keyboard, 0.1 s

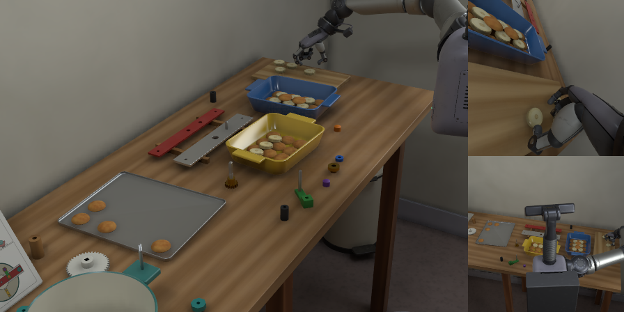R 210 782 1929, 0 100 0, -99 0 -11, 29, tips 13 11 91, 13 68 91, 6 36 62, -8 34 55. Base. Camera 822, -1 49 87, 100 3 0

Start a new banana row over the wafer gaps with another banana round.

> f6 x1
